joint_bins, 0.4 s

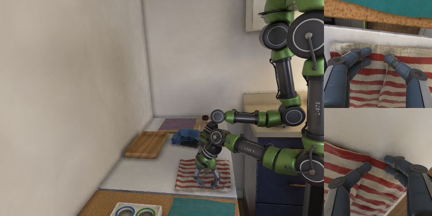R joints 3 -19 113 21 -63 144, 388 -204 22, -4 -3 -100, -87 -48 5, 24, tips 0 -21 146, 12 20 147, -12 20 146. L joints -37 -11 106 -23 -66 -140, 389 38 21, -5 0 -100, 100 0 -5, 25, tips 0 21 146, 12 -21 147, -12 -21 147. Torso joints 687. Base. Camera 355 928 644, 22 -94 -27, -97 -21 -9

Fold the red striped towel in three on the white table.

129 122 143 127 119 131 49 128 128 128 128 128 128 128 128 128 124 124 143 128 117 128 50 128 128 128 128 128 128 128 128 128 128 128 128 128
